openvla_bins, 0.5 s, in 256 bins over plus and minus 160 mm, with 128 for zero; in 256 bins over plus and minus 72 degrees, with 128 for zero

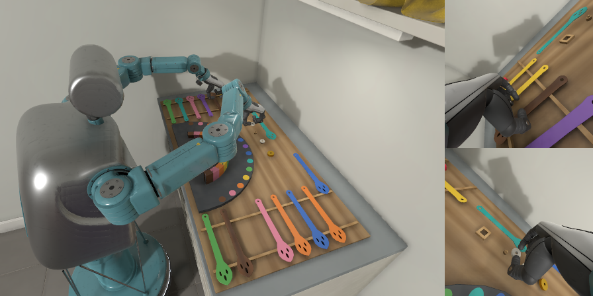R 133 -99 1086, -1 74 67, 94 -22 25, 8, tips 17 30 107, 18 62 108, 6 44 68. L -28 -254 1299, -1 74 67, -95 21 -24, 13, tips 17 -27 106, 18 -66 108, 6 -43 74. Base. Camera 719, 1 -74 -67

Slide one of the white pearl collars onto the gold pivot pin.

54 140 72 128 121 122 15 128 128 128 128 128 128 128 128 128 128 128 128 128 128 128 34 128 128 128 128 128 128 128 128 128 128 128 128
